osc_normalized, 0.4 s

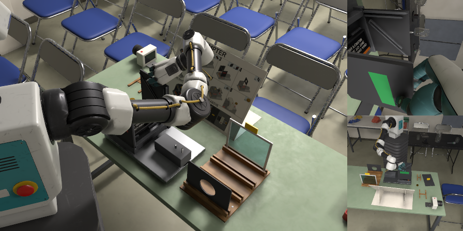R 450 -443 219, 65 41 -64, -52 85 1, 0, tips 16 37 124, 24 52 126, 6 52 125, -10 41 58, -20 38 54. Base. Camera -593 -202 1067, 69 -21 -69, -29 -96 0

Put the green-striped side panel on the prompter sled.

[-0.003, -0.002, -0.038, -0.005, 0.004, 0.015, 1.00, 0.000, 0.000, 0.000, 0.000, 0.000, 0.000, 0.000, 0.000, 0.000, 0.000, 0.000, 0.000, 0.000, 0.000, 0.000, 0.000, 0.000, 0.000]
